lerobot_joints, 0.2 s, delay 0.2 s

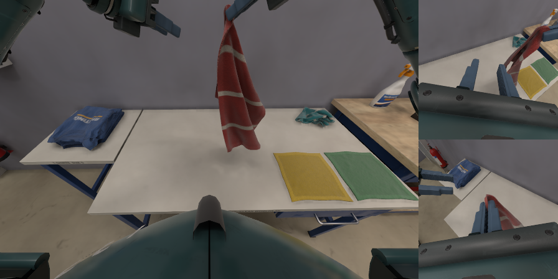R joints 99 34 -56 92 -91 74 11, 540 -55 1408, 53 64 -56, 77 -64 -1, 3. L joints 94 45 -57 108 -103 68 28, 533 97 1378, 70 -54 -47, -62 -79 0, 35. Torso joints 504. Base. Head 0 46. Camera 110 0 1434, 70 0 -72, 0 -100 0
{"right_j1.pos": 99.1, "right_j2.pos": 33.8, "right_j3.pos": -55.6, "right_j4.pos": 91.6, "right_j5.pos": -90.6, "right_j6.pos": 73.7, "right_j7.pos": 11.2, "right_grip.pos": 3, "left_j1.pos": 94.3, "left_j2.pos": 44.7, "left_j3.pos": -56.8, "left_j4.pos": 107.9, "left_j5.pos": -103.3, "left_j6.pos": 67.8, "left_j7.pos": 27.5, "left_grip.pos": 32, "t1.pos": 504.2, "forward.pos": 0.0, "left.pos": 0.0, "turn_left.pos": 0.0, "pan.pos": 0.0, "tilt.pos": 45.7}

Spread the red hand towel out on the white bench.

{"right_j1.pos": 100.4, "right_j2.pos": 30.6, "right_j3.pos": -54.1, "right_j4.pos": 85.7, "right_j5.pos": -84.1, "right_j6.pos": 78.0, "right_j7.pos": 2.2, "right_grip.pos": 0, "left_j1.pos": 90.3, "left_j2.pos": 50.8, "left_j3.pos": -53.3, "left_j4.pos": 109.7, "left_j5.pos": -95.1, "left_j6.pos": 64.9, "left_j7.pos": 18.5, "left_grip.pos": 53, "t1.pos": 504.2, "forward.pos": -0.2, "left.pos": 0.0, "turn_left.pos": 0.0, "pan.pos": -0.1, "tilt.pos": 45.8}
